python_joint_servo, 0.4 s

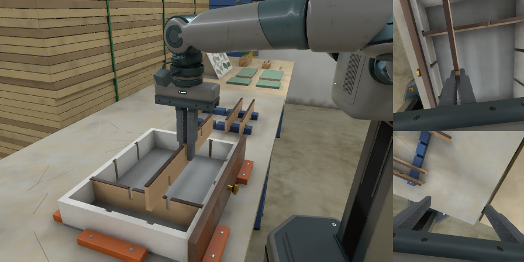R joints 132 63 -103 128 -60 98 -116, 411 -321 243, 0 0 -100, 0 -100 0, 128. L joints 120 54 -124 91 -73 81 105, 626 424 116, 0 0 -100, 96 -27 0, 8. Torso joints 660. Base. Camera 562 974 426, 7 -91 -42, -100 -9 1
right.servo_j([2.304, 1.104, -1.794, 2.227, -1.049, 1.717, -2.017])
right.gripper.move(0.128)
left.servo_j([2.094, 0.935, -2.156, 1.581, -1.266, 1.418, 1.834])
left.gripper.move(0.008)
torso.move(0.660)
base.move(0.000, 0.000, 0.000)

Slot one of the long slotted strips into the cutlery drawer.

left.servo_j([2.048, 0.943, -2.163, 1.599, -1.296, 1.370, 1.847])
left.gripper.move(0.000)
